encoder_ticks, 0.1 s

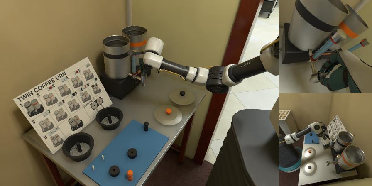R joints 21 32 83 -3 -89 61, 477 -537 204, 0 0 -100, 35 -94 0, 8, tips 14 35 125, 23 57 126, 6 59 125, -10 41 61, -22 40 55. Torso joints 450. Base. Camera 390 397 833, 9 -76 -64, -99 -12 1
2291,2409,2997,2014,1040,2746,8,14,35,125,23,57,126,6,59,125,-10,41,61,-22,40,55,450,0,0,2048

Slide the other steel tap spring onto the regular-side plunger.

2291,2409,2997,2014,1040,2746,5,14,35,124,23,56,125,6,58,125,-10,41,61,-21,40,55,450,0,0,2048
